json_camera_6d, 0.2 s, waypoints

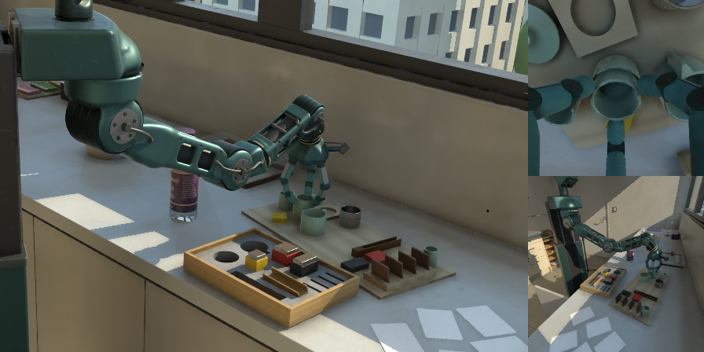R 101 49 1974, -6 93 35, -25 33 -91, 46, tips 0 -31 152, 27 16 152, -27 16 152. Base. Camera 1663, 7 -94 -35
{"arm": {"position": [0.101, 0.049, 1.974], "rotation": [0.967, 0.140, -0.215, -0.250, 0.328, -0.911], "gripper": 0.046, "thumb": [0.000, -0.031, 0.152], "index": [0.027, 0.016, 0.152], "middle": [-0.027, 0.016, 0.152]}, "base": [0.000, 0.000, 0.000]}

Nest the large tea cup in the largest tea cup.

{"arm": {"position": [0.093, 0.023, 1.976], "rotation": [0.974, 0.133, -0.181, -0.216, 0.325, -0.921], "gripper": 0.052, "thumb": [0.000, -0.036, 0.152], "index": [0.031, 0.018, 0.152], "middle": [-0.031, 0.018, 0.152]}, "base": [0.000, 0.000, 0.000]}
